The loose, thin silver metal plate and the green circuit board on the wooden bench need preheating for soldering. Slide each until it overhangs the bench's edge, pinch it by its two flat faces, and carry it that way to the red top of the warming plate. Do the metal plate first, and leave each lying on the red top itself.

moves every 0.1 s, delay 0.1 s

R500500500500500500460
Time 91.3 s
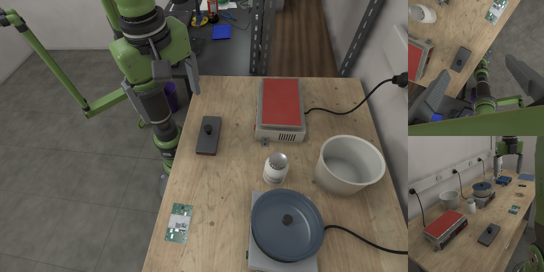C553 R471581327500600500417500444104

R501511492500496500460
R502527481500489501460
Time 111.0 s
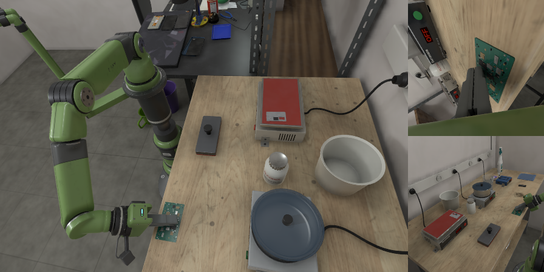C553 R458656293582555513446583491000

R484501503501500497500
hold
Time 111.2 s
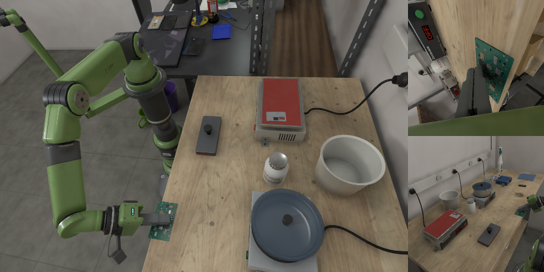C553 R455656294584553513448585491000

hold
hold
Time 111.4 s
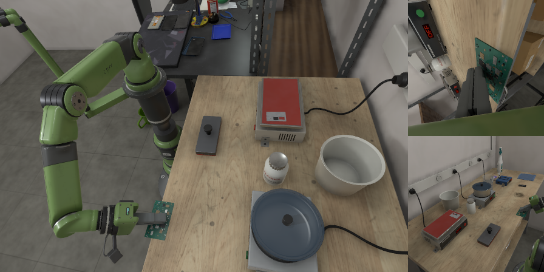C553 R455656294584553513448585492000

R499496500
R498491501500500499500
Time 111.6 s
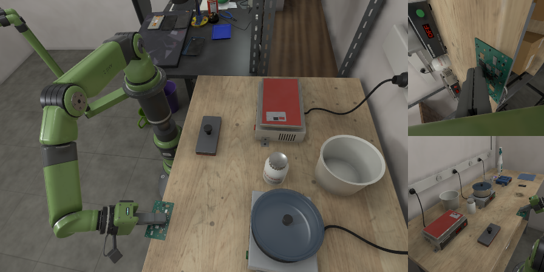C553 R454656294584553514448585491000

R494487501502500493500
R488488502503500486514
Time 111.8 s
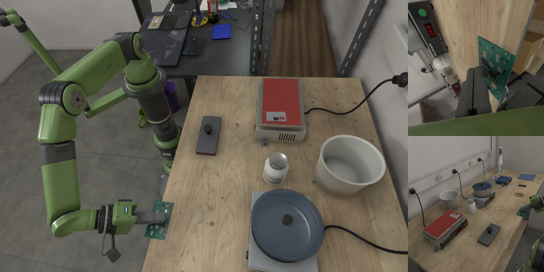C553 R454653295585550514451587492000

R481491502504500482500
R477493502504500480500
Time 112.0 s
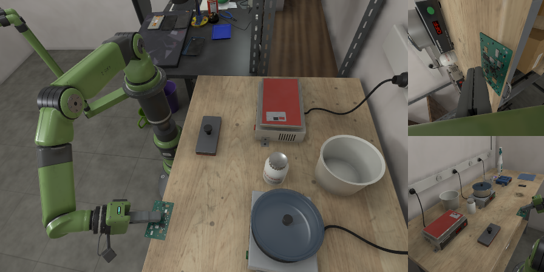C553 R450651295591540515461592494000

R472497502504500480500
R470501502504500480500
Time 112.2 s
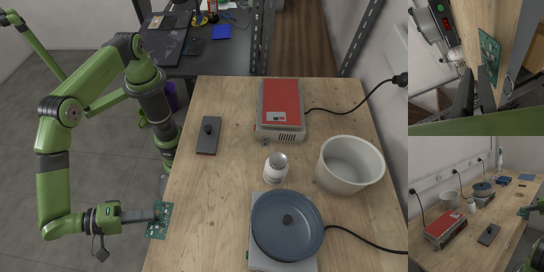C553 R444651296596524515477597496014

R477509501504500480500
R490515500504500481500
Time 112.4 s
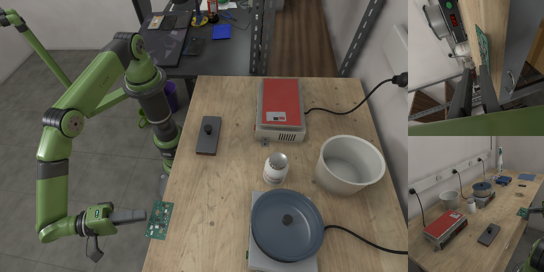C553 R440652296598514516486599497014

R504514501504500486500
R512508501502500492500
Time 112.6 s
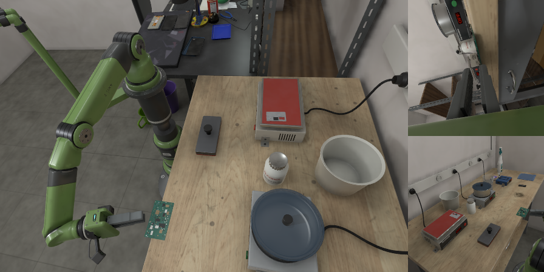C553 R441655297599502516498600500014

R517503500501500497500
R518501500
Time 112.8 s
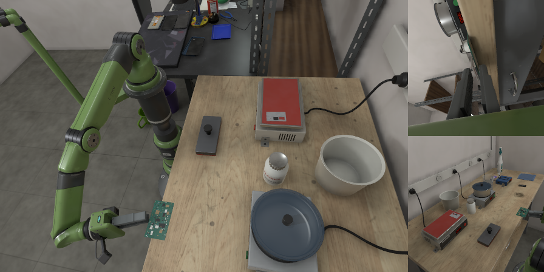C553 R443656296599500516500600500014

R513500500
hold
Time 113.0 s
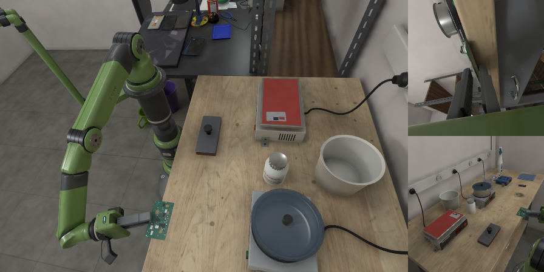C553 R446656296599500516500600500014

hold
hold
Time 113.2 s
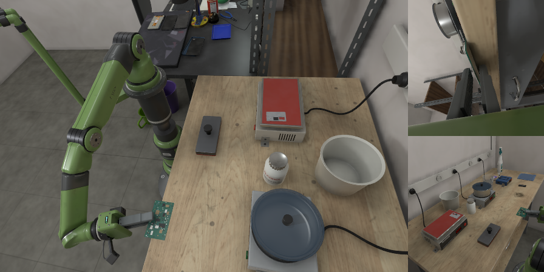C553 R446656296599500516500600500014

R500500500500500500486
hold
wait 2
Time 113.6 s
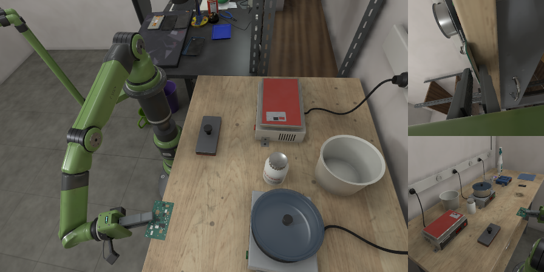C553 R446656296599500516500600500007

hold
hold
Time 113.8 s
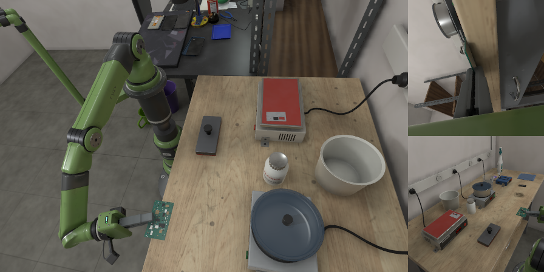C553 R446656296599500516500600500002

hold
hold
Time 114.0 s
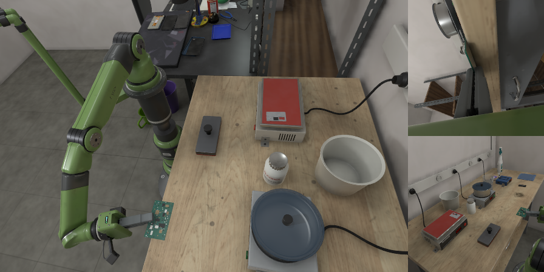C553 R446656296599500516500600500001

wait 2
R500481500
R500463500
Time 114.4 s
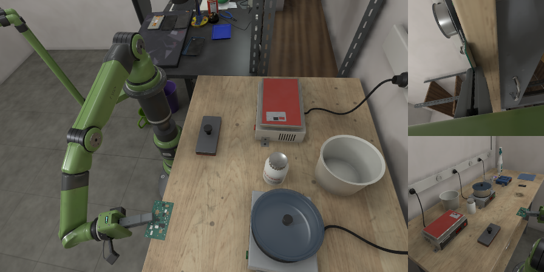C553 R446654296599500516500600500001

R501451502
R505455507
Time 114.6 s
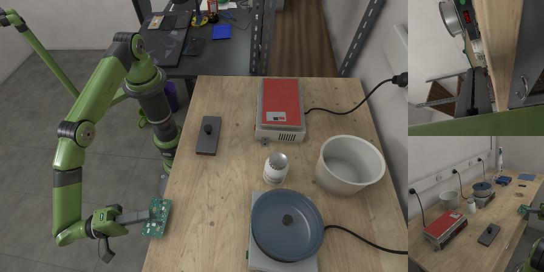C553 R446645296599500516500600500001

R513463516
R522471526
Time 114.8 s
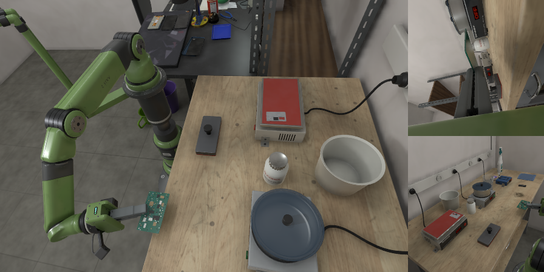C553 R450636300599500516500600500001

R529478536
R534481541
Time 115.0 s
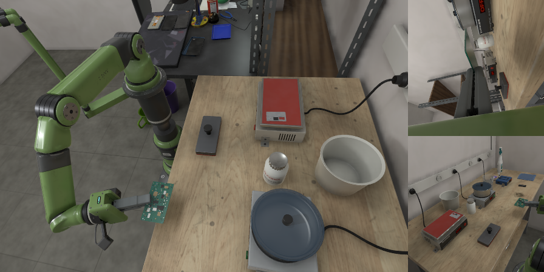C553 R456632307599500516500600500001

R536484544
R536486544
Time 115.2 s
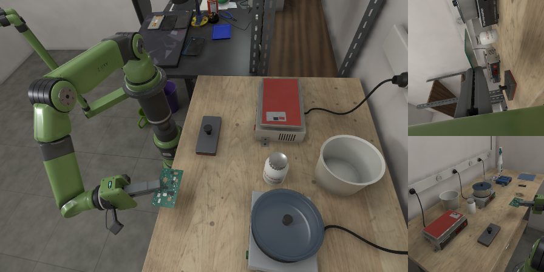C553 R461629313599500516500600500001

R536489545
R536492544
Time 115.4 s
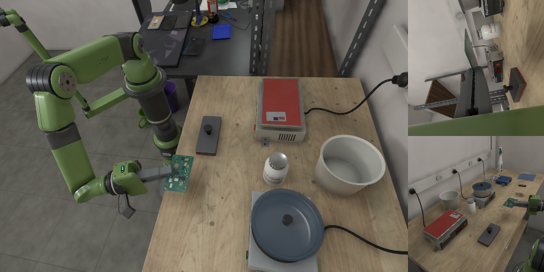C553 R471627323599500516500600500001

R537496545
R537498545
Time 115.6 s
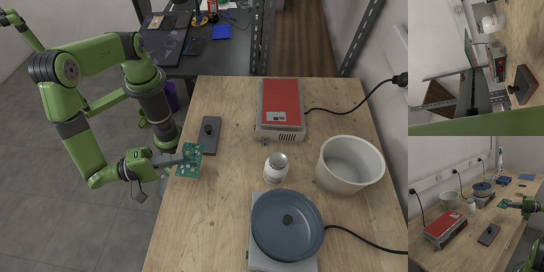C553 R478626331599500516500600500001

R537499546
R537500545
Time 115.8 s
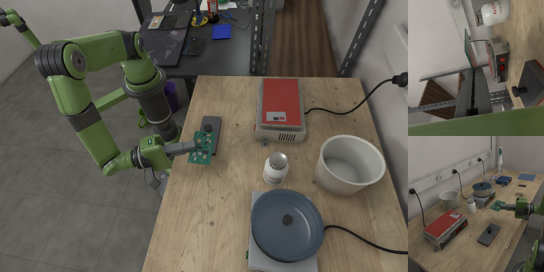C553 R486626340599500516500600500001

R537500545
R536501544
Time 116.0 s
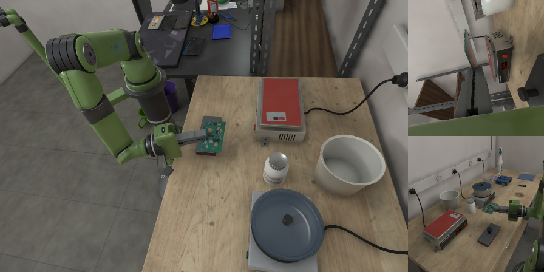C553 R491626346599500516500600500001

R537500545
R536500544
